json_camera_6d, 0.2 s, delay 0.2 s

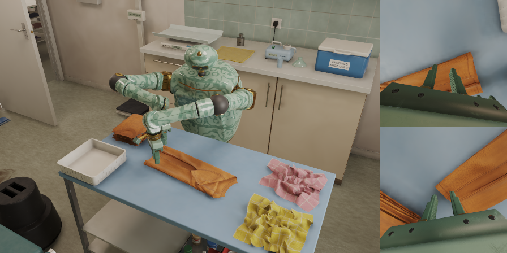R -138 70 1682, 2 85 52, 49 44 -75, 30. L -157 149 1533, 1 85 52, -34 -49 80, 31. Base. Camera 1001, -2 -85 -52
{"right": {"position": [-0.138, 0.070, 1.682], "rotation": [0.869, -0.275, 0.412, 0.495, 0.442, -0.748], "gripper": 0.030}, "left": {"position": [-0.157, 0.149, 1.533], "rotation": [-0.940, 0.189, -0.284, -0.341, -0.488, 0.804], "gripper": 0.031}, "base": [0.000, 0.000, 0.000]}

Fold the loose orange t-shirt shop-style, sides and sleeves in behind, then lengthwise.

{"right": {"position": [-0.135, 0.072, 1.687], "rotation": [0.765, -0.350, 0.541, 0.643, 0.363, -0.674], "gripper": 0.030}, "left": {"position": [-0.173, 0.144, 1.556], "rotation": [-0.826, 0.309, -0.472, -0.563, -0.400, 0.723], "gripper": 0.031}, "base": [0.000, 0.000, 0.000]}
